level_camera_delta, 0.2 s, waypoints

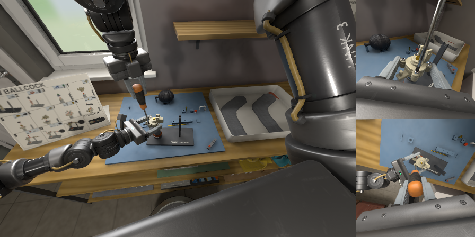R -133 248 328, 2 100 1, 81 -2 59, 28. L -112 434 347, 70 22 68, 70 0 -72, 72. Base. Head -16 50. Camera 1399, 0 76 65, 100 0 0

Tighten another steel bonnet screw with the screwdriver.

R500502500500554500472 L500501500499499501490 B500500500 E503500
